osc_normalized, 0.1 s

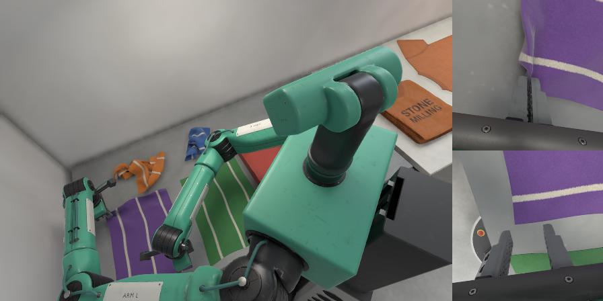R 345 248 66, 1 0 -100, 84 -54 1, 38. L 725 273 47, 0 0 -100, -91 41 0, 3. Base. Camera 51 301 957, 37 -46 -80, -85 -53 -9

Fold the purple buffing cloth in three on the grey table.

[0.000, 0.000, 0.000, 0.000, 0.000, 0.000, 0.30, 0.020, 0.007, -0.015, -0.007, 0.004, -0.061, 0.91, 0.000, 0.000, 0.000]
